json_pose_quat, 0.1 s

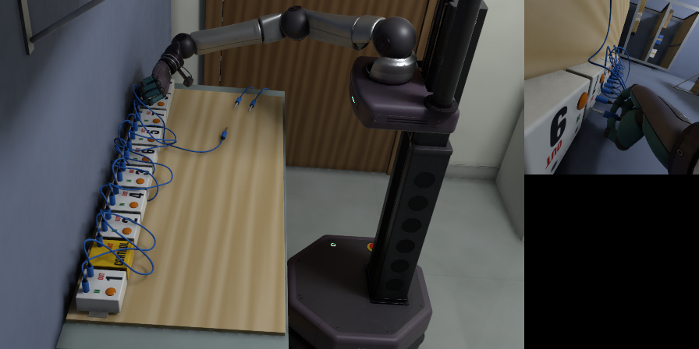R 764 9 103, 83 40 -40, -41 91 5, 2, tips 17 34 106, 18 57 108, 6 45 63, -10 43 56, -22 42 51. Base. Camera 455 1613 1111, -4 -79 -61, -100 -1 7
{"arm": {"position": [0.764, 0.009, 0.103], "rotation": [0.532, -0.162, 0.820, 0.138], "gripper": 0.002, "thumb": [0.017, 0.034, 0.106], "index": [0.018, 0.057, 0.108], "middle": [0.006, 0.045, 0.063], "ring": [-0.010, 0.043, 0.056], "little": [-0.022, 0.042, 0.051]}, "base": [0.000, 0.000, 0.000]}

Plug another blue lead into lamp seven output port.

{"arm": {"position": [0.764, 0.009, 0.104], "rotation": [0.531, -0.162, 0.820, 0.138], "gripper": 0.000, "thumb": [0.018, 0.040, 0.104], "index": [0.020, 0.051, 0.104], "middle": [0.007, 0.045, 0.063], "ring": [-0.010, 0.043, 0.055], "little": [-0.021, 0.041, 0.052]}}
